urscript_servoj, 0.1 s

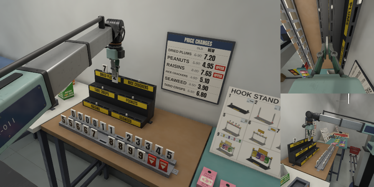R joints 76 97 191 189 0 -97 -75, 252 -808 236, 0 0 -100, -1 -100 0, 5. Torso joints 689. Base. Camera -296 -53 612, 41 -78 -46, -87 -49 5
servoj([1.3255, 1.6954, 0.191, 0.189, -0.0033, -1.6989, -1.3168])
rq_move(242)
set_torso([0.689])
set_base([0.000, 0.000, 0.0000])

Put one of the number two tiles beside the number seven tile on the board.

servoj([1.2870, 1.7055, 0.223, 0.221, -0.0009, -1.7059, -1.2784])
rq_move(255)
set_base([0.000, 0.000, 0.0001])
